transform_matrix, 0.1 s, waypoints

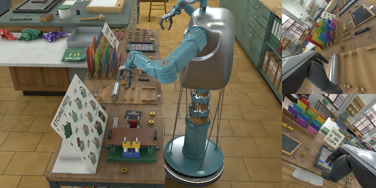R 345 -420 210, 0 0 -100, 100 0 0, 27, tips 14 26 124, 21 68 125, 4 68 125. L 437 288 108, 9 13 -99, -80 60 0, 62, tips 15 5 124, 16 -99 125, 6 -43 74. Base. Camera -79 1668 949, 24 -81 -53, -96 -29 0
right matrix: 0.004 1.000 -0.002 0.345 1.000 -0.004 0.001 -0.420 0.001 -0.002 -1.000 0.210; gripper: 0.027; thumb: 0.014 0.026 0.124; index: 0.021 0.068 0.125; middle: 0.004 0.068 0.125
left matrix: -0.595 -0.799 0.089 0.437 -0.789 0.601 0.126 0.288 -0.154 0.005 -0.988 0.108; gripper: 0.062; thumb: 0.015 0.005 0.124; index: 0.016 -0.099 0.125; middle: 0.006 -0.043 0.074
base: 0.000 0.000 0.000

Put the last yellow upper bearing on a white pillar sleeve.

right matrix: 0.007 1.000 -0.001 0.344 1.000 -0.007 0.001 -0.420 0.001 -0.001 -1.000 0.210; thumb: 0.015 0.026 0.124; index: 0.021 0.067 0.125
left matrix: -0.679 -0.732 0.057 0.452 -0.729 0.682 0.063 0.228 -0.085 0.001 -0.996 0.097; gripper: 0.061
